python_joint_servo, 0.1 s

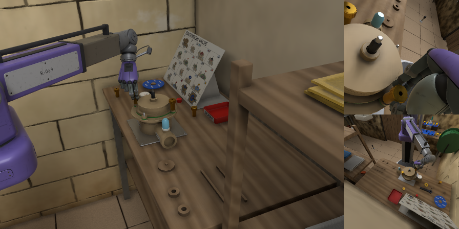R joints -28 86 182 -17 -113 148, 598 227 145, 6 8 -100, -53 -84 -9, 19, tips 13 29 121, 24 63 123, 6 63 123, -8 28 65, -17 31 57. Torso joints 701. Base. Camera 89 -831 694, 48 73 -49, 83 -56 -4
arm.servo_j([-0.492, 1.502, 0.182, -0.289, -1.973, 2.582])
arm.gripper.move(0.019)
arm.move_thumb(0.013, 0.029, 0.121)
arm.move_index(0.024, 0.063, 0.123)
arm.move_middle(0.006, 0.063, 0.123)
arm.move_ring(-0.008, 0.028, 0.065)
arm.move_little(-0.017, 0.031, 0.057)
torso.move(0.701)
base.move(0.000, 0.000, 0.000)

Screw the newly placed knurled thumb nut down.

arm.servo_j([-0.484, 1.502, 0.188, -0.261, -1.996, 2.634])
arm.gripper.move(0.004)
arm.move_thumb(0.017, 0.044, 0.116)
arm.move_index(0.022, 0.055, 0.121)
arm.move_middle(0.006, 0.054, 0.119)
arm.move_ring(-0.008, 0.028, 0.063)
arm.move_little(-0.017, 0.031, 0.058)
